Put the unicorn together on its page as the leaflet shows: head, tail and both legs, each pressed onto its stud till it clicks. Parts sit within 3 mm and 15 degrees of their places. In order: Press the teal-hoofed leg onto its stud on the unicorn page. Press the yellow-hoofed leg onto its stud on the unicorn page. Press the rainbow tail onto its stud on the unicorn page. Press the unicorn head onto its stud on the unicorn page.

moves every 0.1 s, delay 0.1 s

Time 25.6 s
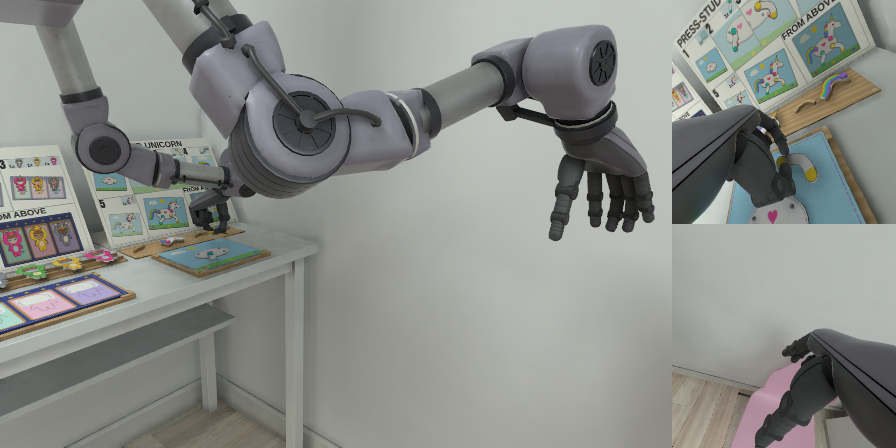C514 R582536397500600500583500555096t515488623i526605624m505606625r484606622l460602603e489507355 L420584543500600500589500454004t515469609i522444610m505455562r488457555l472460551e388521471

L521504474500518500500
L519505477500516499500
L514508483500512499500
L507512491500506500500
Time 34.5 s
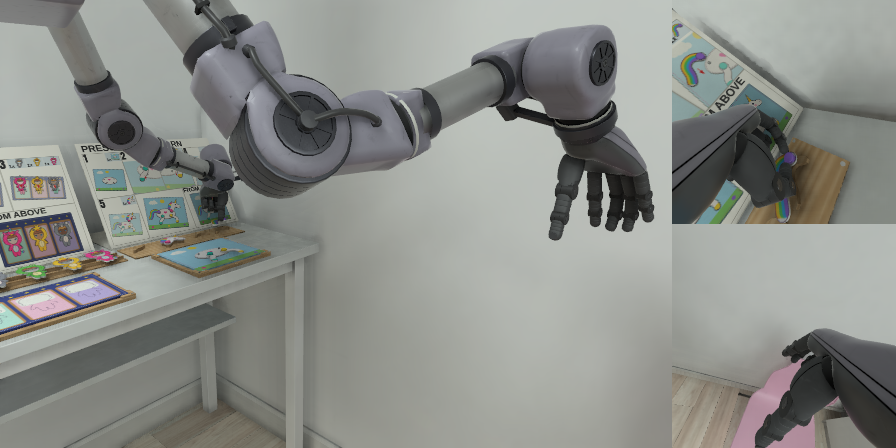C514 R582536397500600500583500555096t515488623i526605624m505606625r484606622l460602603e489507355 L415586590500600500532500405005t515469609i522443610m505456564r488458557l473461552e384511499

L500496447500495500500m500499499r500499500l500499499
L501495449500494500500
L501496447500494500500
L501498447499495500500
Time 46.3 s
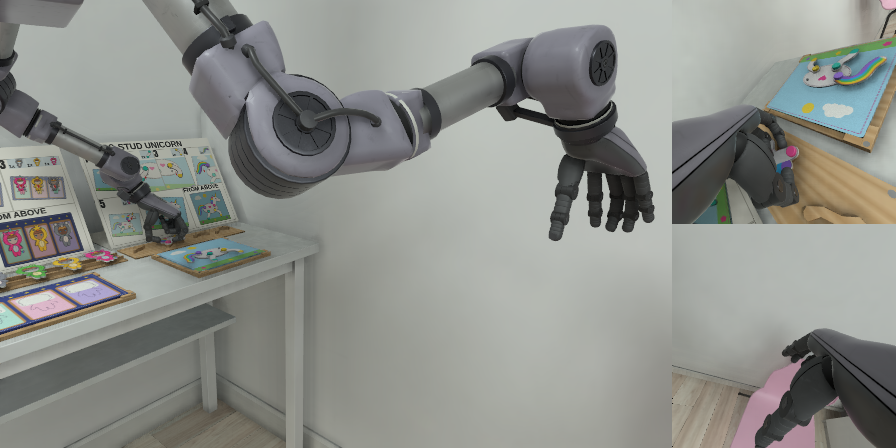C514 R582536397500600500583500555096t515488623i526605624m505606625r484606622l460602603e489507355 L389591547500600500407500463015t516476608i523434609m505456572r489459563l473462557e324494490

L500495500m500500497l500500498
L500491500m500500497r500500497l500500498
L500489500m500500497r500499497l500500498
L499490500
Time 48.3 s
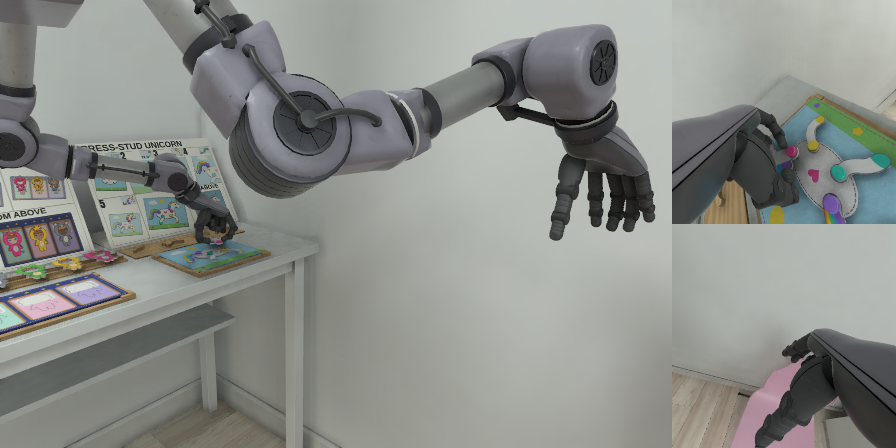C514 R582536397500600500583500555096t515488623i526605624m505606625r484606622l460602603e489507355 L425588536500600500425500434016t516476609i523435610m505455563r488457556l472460551e349517467

hold
hold
hold
L500501500500502500500
L500502500500503500500
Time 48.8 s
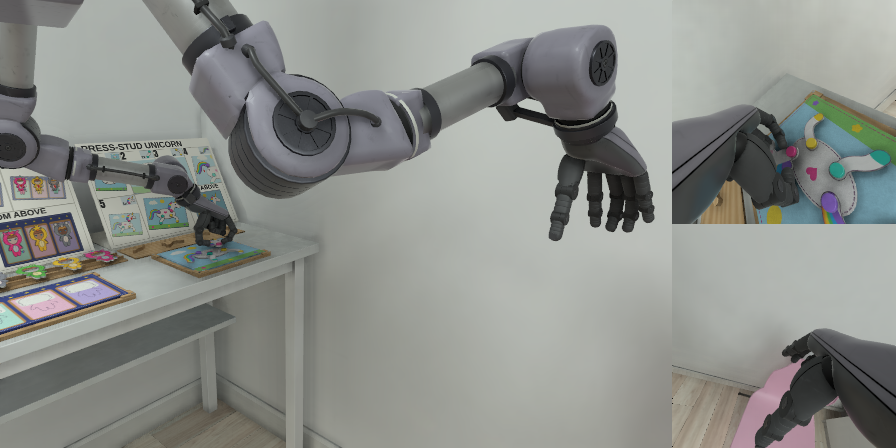C514 R582536397500600500583500555096t515488623i526605624m505606625r484606622l460602603e489507355 L424589536500600500425500434016t516476609i523435610m505455563r488457556l472460551e349517467

L500503500500503500500
L500504500
hold
L500502500
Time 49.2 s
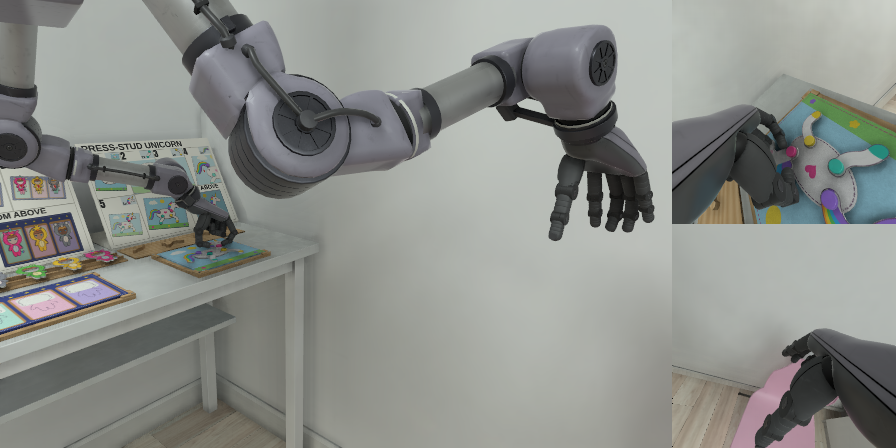C514 R582536397500600500583500555096t515488623i526605624m505606625r484606622l460602603e489507355 L424590536500600500423500437016t516476609i523435610m505455563r488457556l472460551e349517468

hold
hold
hold
L500502500
L500503500
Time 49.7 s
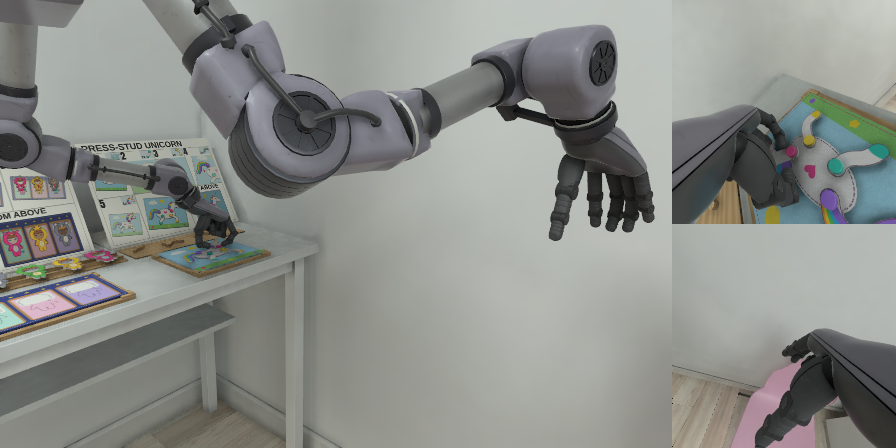C514 R582536397500600500583500555096t515488623i526605624m505606625r484606622l460602603e489507355 L424591536500600500423500437016t516476609i523435610m505455563r488457556l472460551e350517468

L500503500
hold
hold
L500500500
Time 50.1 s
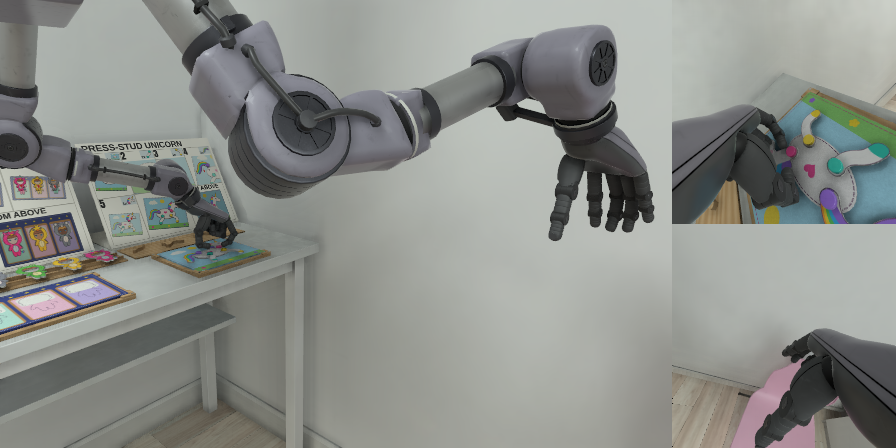C514 R582536397500600500583500555096t515488623i526605624m505606625r484606622l460602603e489507355 L424591536500600500423500437016t516476609i523435610m505455563r488457556l472460551e350517468

L500498500
L500497500
hold
hold
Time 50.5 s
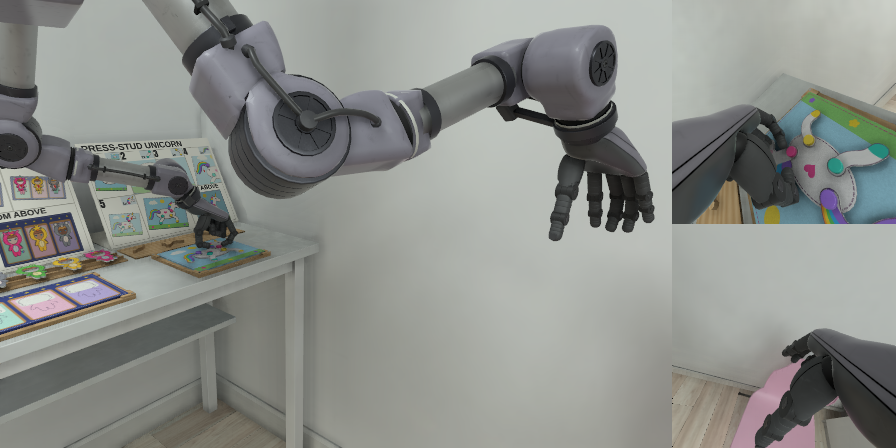C514 R582536397500600500583500555096t515488623i526605624m505606625r484606622l460602603e489507355 L424590536500600500423500437016t516476609i523435610m505455563r488457556l472460551e350517468

L500500500
Lt500495498i499505498
L500501500t500498499i500502499
L500502500t500501500i500499500
hold
L500498500t500502500i500499500
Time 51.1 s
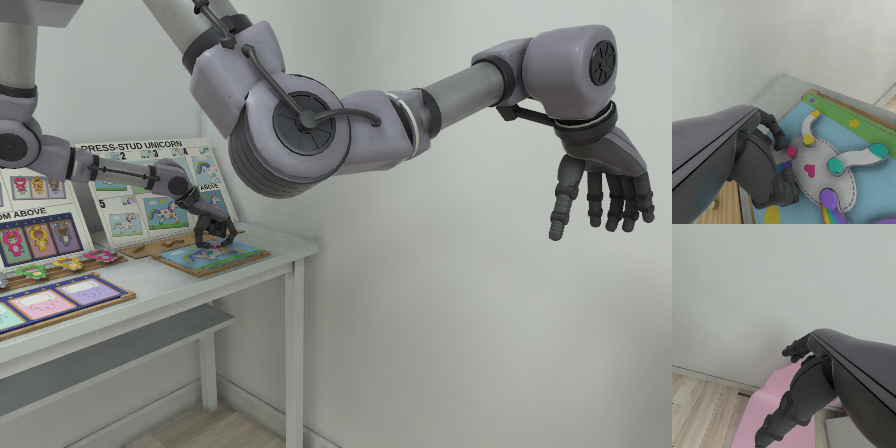C514 R582536397500600500583500555096t515488623i526605624m505606625r484606622l460602603e489507355 L424591536500600500423500437016t516476609i523434610m505455563r488457556l472460551e350517468

L497485497t500503500i500496500m500501503r500501502l500501502
L494471492t500505500i501493500m500501507r500501505l500501504
L486464483t500508501i501490500m500502507r500501505l500501504
L479463474t500510505i501489503m500501507r500501506l500501505
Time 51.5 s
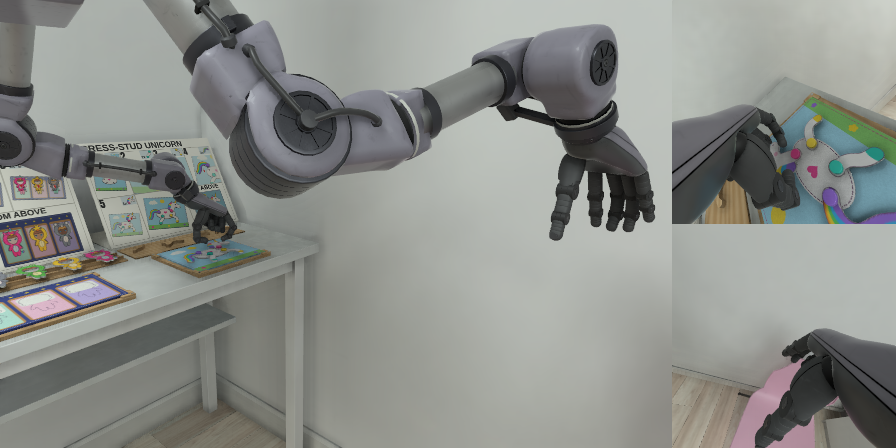C514 R582536397500600500583500555096t515488623i526605624m505606625r484606622l460602603e489507355 L423585534500600500423500437021t516479609i523431610m505456565r488458558l473461553e346516467

L474464468t500511510i501490508m500500505r500501505l500501504
L475467469t500511513i501491511m500499504r500501504l500501504
L484479480t499511511i500492512
Lt500509506i501490508r500500501
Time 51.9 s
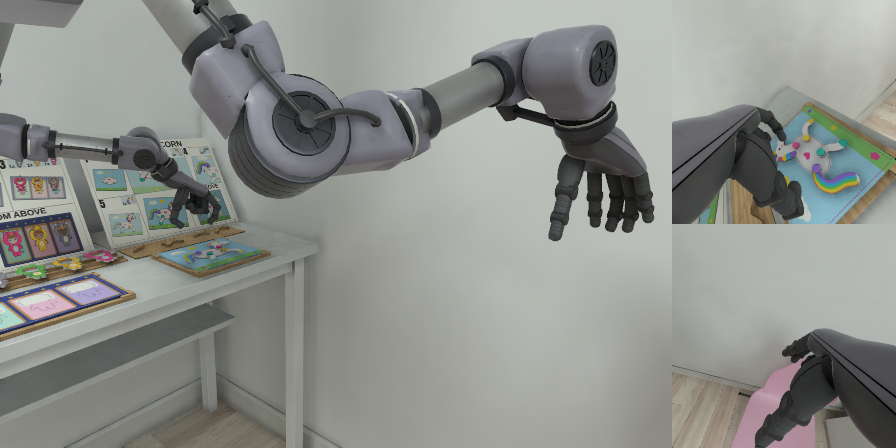C514 R582536397500600500583500555096t515488623i526605624m505606625r484606622l460602603e489507355 L415572525500600500423500437037t515490616i524419616m505457572r489459564l473462558e329508463

Lt500511502i501491504r500500501
Lt500510500i501488501
Lt500510499i501489500
Lt500507499i501491499
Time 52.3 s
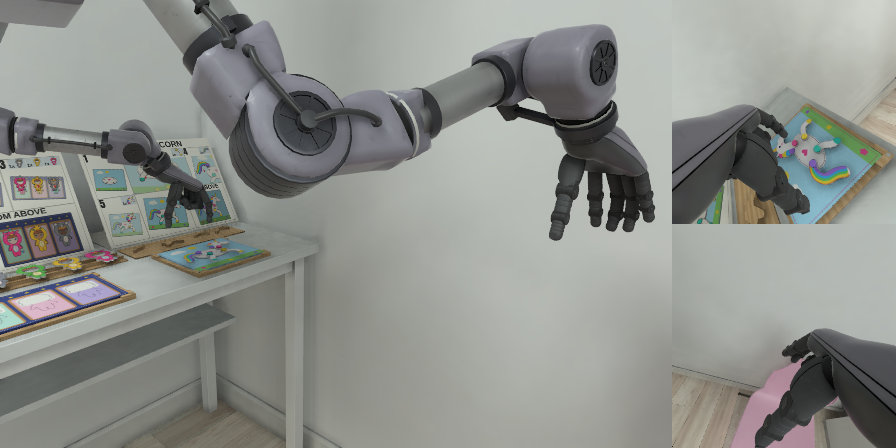C514 R582535397500600500583500555096t515488623i526605624m505606625r484606622l460602603e489507355 L413568521500600500423500437060t515506625i525404626m505456574r489460566l473463559e326506462

hold
hold
hold
hold
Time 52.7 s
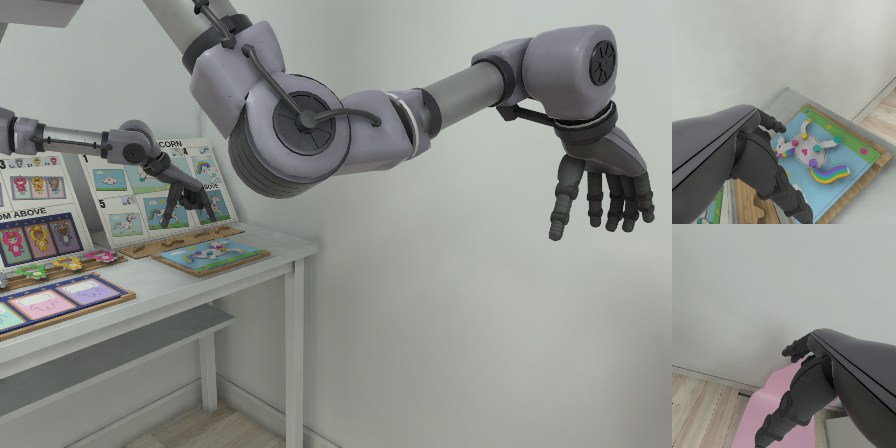C514 R582536397500600500583500555096t515488623i526605624m505606625r484606622l460602603e489507355 L413568521500600500423500437071t515512623i526395625m505456574r489460566l473463559e326506462

hold
hold
hold
hold
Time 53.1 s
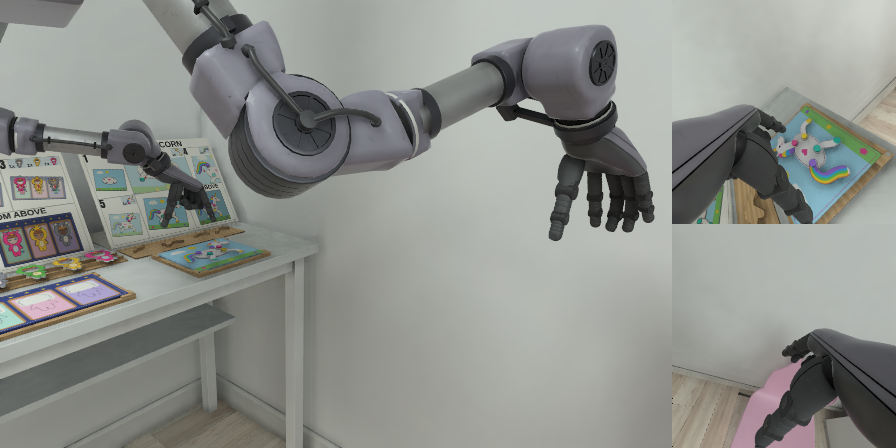C514 R582536397500600500583500555096t515488623i526605624m505606625r484606622l460602603e489507355 L413568521500600500423500437072t515513623i526395625m505456574r489460566l473463559e326506462

done
